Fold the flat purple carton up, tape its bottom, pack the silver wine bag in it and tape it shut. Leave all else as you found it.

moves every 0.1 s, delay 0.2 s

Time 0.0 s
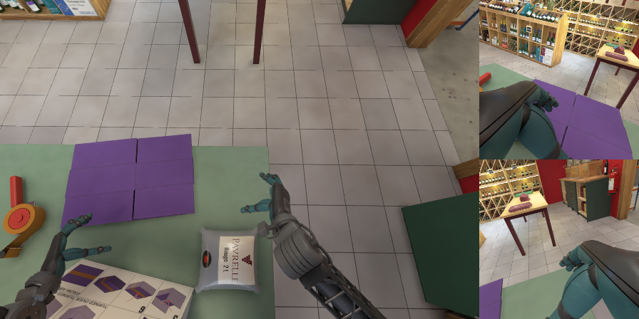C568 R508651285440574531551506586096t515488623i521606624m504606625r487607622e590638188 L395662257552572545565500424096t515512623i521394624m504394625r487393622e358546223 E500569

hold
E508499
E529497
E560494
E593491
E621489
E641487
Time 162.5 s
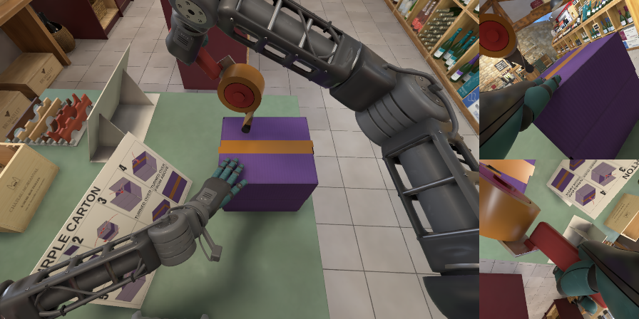C557 R469569375497531595446580472000t533578587i521598625m506543580r493521569e561562314 L489640307514595529459532415030t555396574i527356596m504346601r483355597e392591228 E475558

R470518476498492490500
R473516479498492491500 Lm500505505
R481511484498494492500
R488507490498496494500
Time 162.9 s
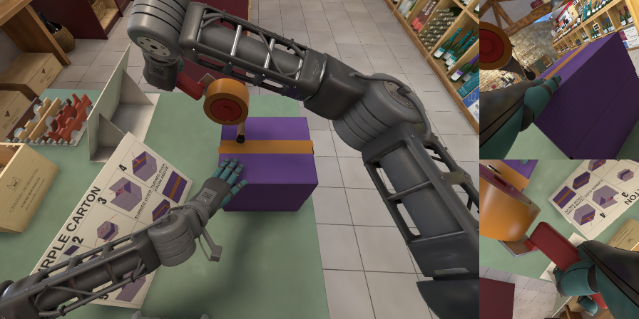C557 R457576365490533594460585466000t533578587i521598625m506543580r493521569e552563313 L489640307514595529459532415030t555396574i527356596m504346602r483355597e392591228 E475558

R494503495e495496498
R498501498499499498500
hold
Lm500505505
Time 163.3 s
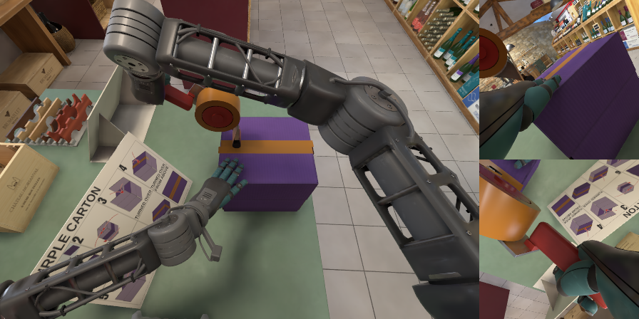C557 R451581360486535593468587462000t533578587i521598625m506543580r493521569e547563312 L489640307514595529459532415030t555396574i527356597m504347602r483355597e392591228 E475558

hold
Lm500505506
R500498501
hold
R500498501500500498500
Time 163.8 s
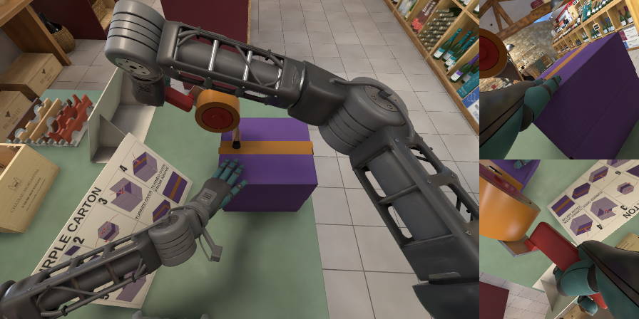C557 R451581360486535593468587462000t533578587i521598625m506543580r493521569e547564312 L489640307514595529459532415030t555396574i527356597m504347601r483355597e392591228 E475558

R500499500
hold
hold
L500503500
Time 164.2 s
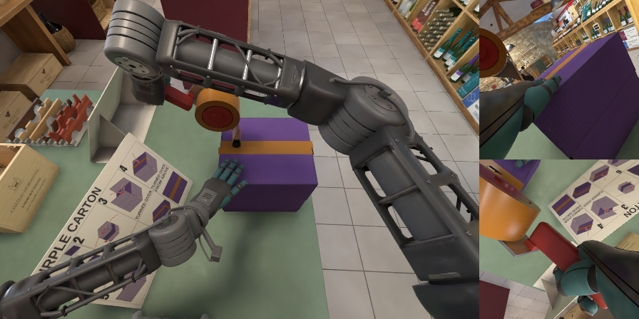C557 R451581361486534593468587463000t533578587i521598625m506543580r493521569e547563312 L489640307514595529459532415030t555396574i527356597m504346602r483355597e392591228 E475558

L500504500
hold
L500504499
hold
L500504500
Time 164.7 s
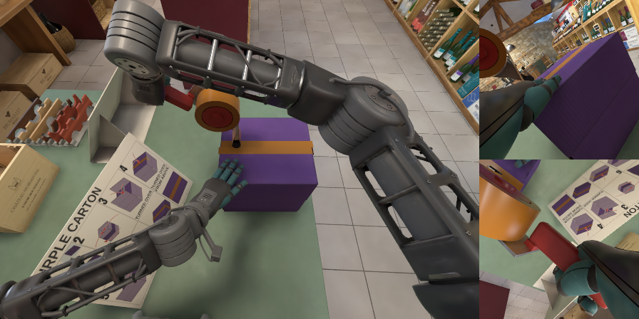C557 R451581361486534593468587463000t533578587i521598625m506543580r493521569e547563312 L489641307514594530459533415030t555396574i527356596m504346601r483355597e392592228 E475558

hold
L500504499
hold
R500502500 Li500501501
R499506500499500498500 L500505499
R499511499
R498516499 Lr499501500
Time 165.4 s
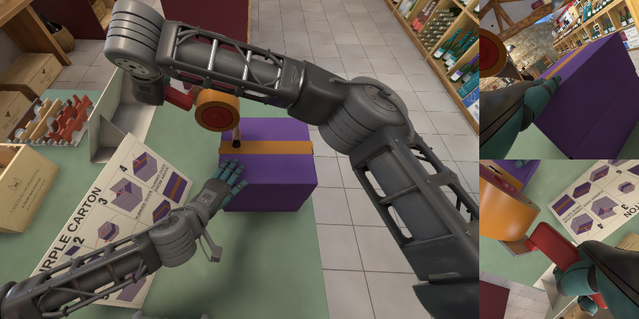C557 R451582361486534593468587463000t533578587i521598625m506543580r493521569e547564312 L489641308514594530459533415030t555396574i527356596m504346601r483354597e392592227 E475558

R498519500499500497500 L500505499m500507507
R498520499 Li500501502
R498520499 Lr500502501
R498520499 L500506499
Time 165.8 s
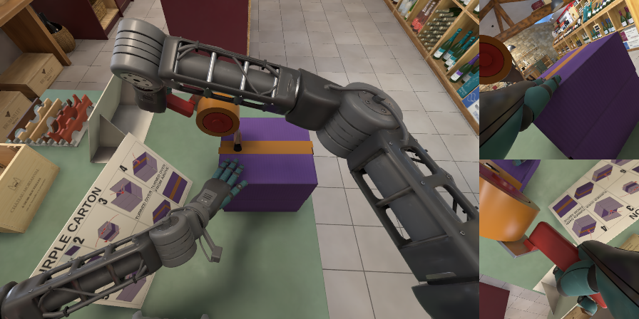C557 R450588361486535593469588463000t533577587i521598625m506543580r493521570e547566312 L489641308514594530459533415030t555396574i527356596m504346601r482355596e392592227 E475558

R498517499500500500500 Li500502502m500508508
R498512499 Li500503503r500502502
R495507500500500501500r500498495 Lr500501502
R491506500500500501500 Li500501501m500508509
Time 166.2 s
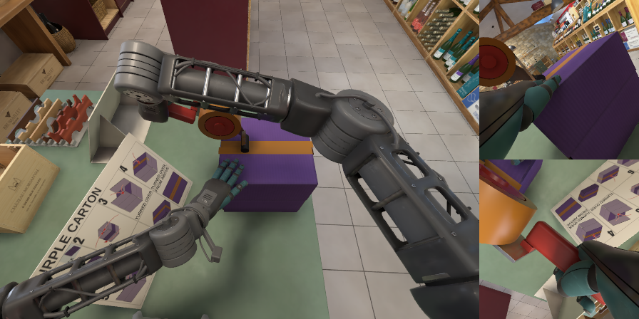C557 R449595360488536593473588462000t532578587i521597625m506544581r492523572e545569311 L489641308514594530459534415030t555396574i527356596m504346601r482355596e392593227 E475558

R485505499500500501500 Li500502501m500508509r501501502
R481506500500500501500
R479506500501500500500 Li500502502r501502503
R480506500501500500500
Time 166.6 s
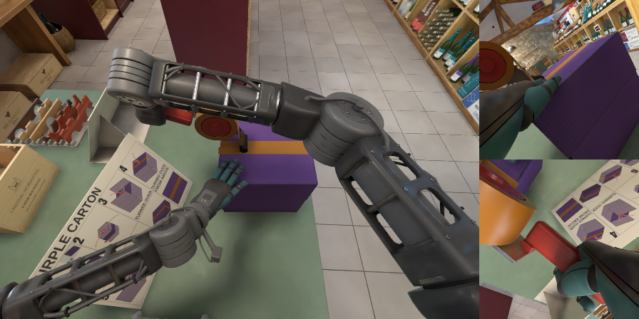C557 R445598360489537592476589462000t532578587i521597625m506544581r492523572e537569309 L489641308515594531459534415030t555396574i527356596m504346601r482355597e392593227 E475558

R480505499500500500500 Li500500501m500509509
R481504500500500500500 Li500502503r500501502
R481503500500500499500e481495489 Le501497504
R483501500500500498500e480492487
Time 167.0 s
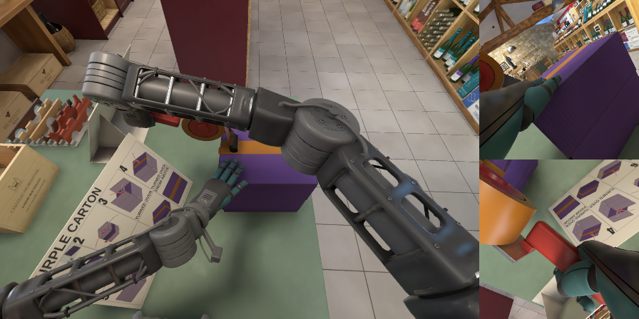C557 R436600360491537592481590462000t532578587i521597625m506544580r492523572e526568303 L489641308514594531459534415030t555396574i527356596m504346601r482355597e392593227 E475558

R484497500500500498500e480490486 Lr501502503e501499504
R486495500500500498500e481492485 Lm500509509r501503503
R490496500500500498500e484497487 Lr501504504e499500503
R493498500500500498500e489497490 Lr500501501
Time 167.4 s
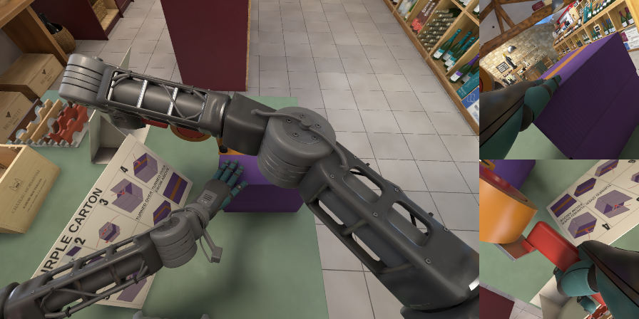C557 R429600361493537593486591462000t532578587i521597625m506544580r492522571e515564296 L489641308515594531459534416030t555396574i527356597m504346601r482355597e392592227 E475558

R497503500r500500498e494501494 Li500501501r500500499e500500504
R498502500 Li500501501r500500499
R500503500 Lm500508508r500499498
L499505498i500501501m500508509r500500498
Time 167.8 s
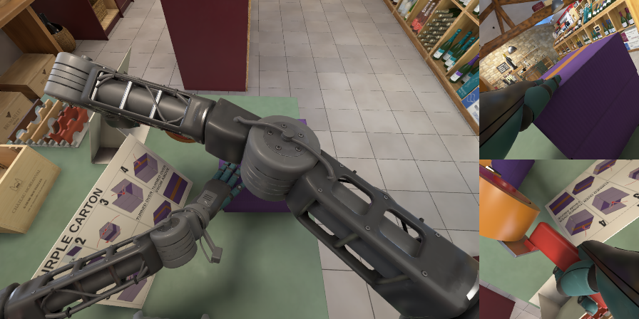C557 R427600361493537593487592463000t533578587i521597625m506543580r492521569e512564292 L489641308515594531459535416029t555396574i527357597m504347602r483356599e392593227 E475558

Lr500500498
L500506498r500500498
Lm500508508r500500497
R501501499 Lm500507507
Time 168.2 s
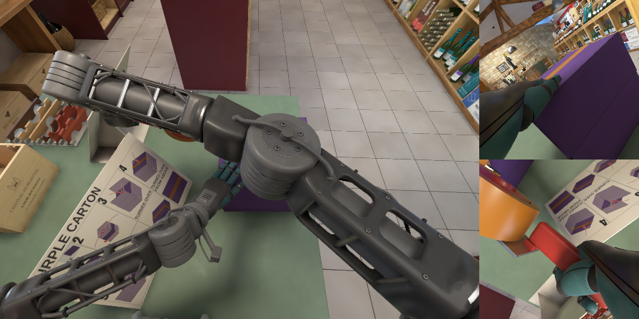C557 R427600361493537593487592463000t533578587i521598625m506543580r492521569e512564293 L489640308514594531459534416029t555396574i527357597m505347602r483356599e392592227 E475558

R502502499 Lr499499496
R503503499 Li500501501m500508508r499498496
R504503499 Lr500499500
R504502499 L500506499r500499501
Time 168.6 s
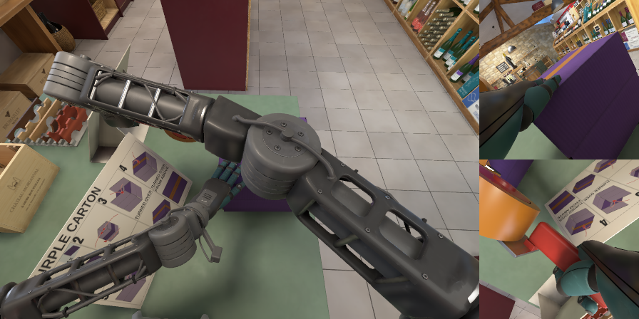C557 R427601361493537593487592463000t533578587i521598625m506543580r492521569e513564294 L489641308514594531459534415030t555396574i527356596m504346601r482355595e392592227 E475558

R505500499
R505498499 Lm500509510r500501503
R506498500
R507498500 Lm499510510
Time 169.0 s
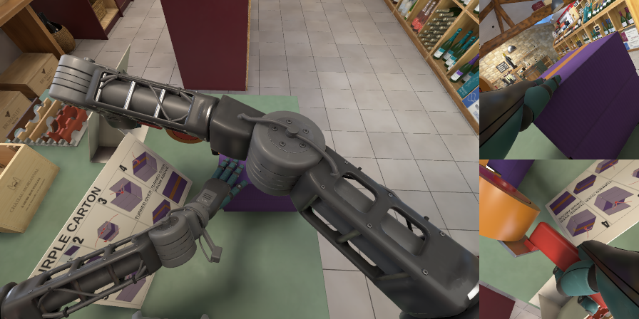C557 R428602361493537593486592463000t533578587i521598625m506543580r492521569e514565295 L489641308515594531459534415030t555396574i527356596m504346601r482353595e392593227 E475558

R507499499 Lm499509509r500502502
R507499499 L500506499i500502503r500503503
R499500499 Lm499510510r500502502
R497501500 Lr500501500
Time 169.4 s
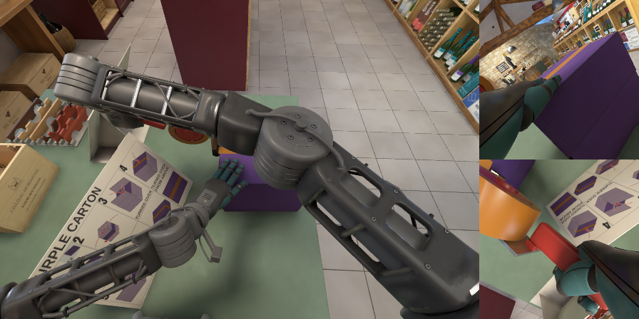C557 R430601361493537593485592463000t533578587i520598625m506543580r493521568e518565298 L489641308515594531459534415030t555396574i527356596m504346601r482354597e392593227 E475558

Li500501501m500510510
hold
R501499499 Lr501501501
Li500502501r501500500
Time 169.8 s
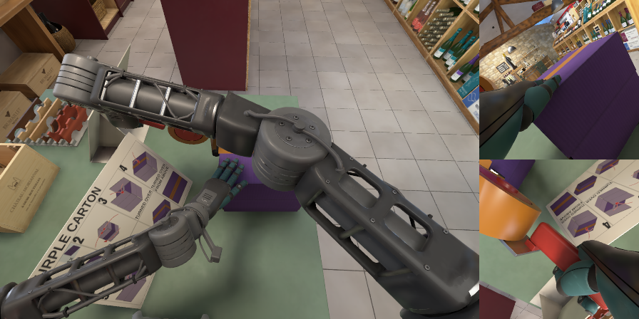C557 R429601361493537593486592463000t533578587i520598625m506543580r493521569e516565297 L489641308515594531459534416030t555396574i527356597m504346601r482355596e392593227 E475558

R502498499 Li500502502
R504496499 Li500503502m500511511
R505493499 Li500503503r500500501
R505493499
